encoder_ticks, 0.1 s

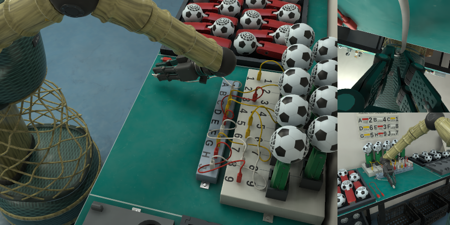R joints 124 13 21 87 7 -96 32, 654 -106 60, -83 32 -45, -35 -94 -1, 11. Torso joints 517. Camera 798 -1071 889, -9 68 -73, 100 8 -5
3458,2197,2282,3033,2127,954,2411,11,517

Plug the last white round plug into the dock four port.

3523,2192,2278,3045,2109,969,2418,0,517
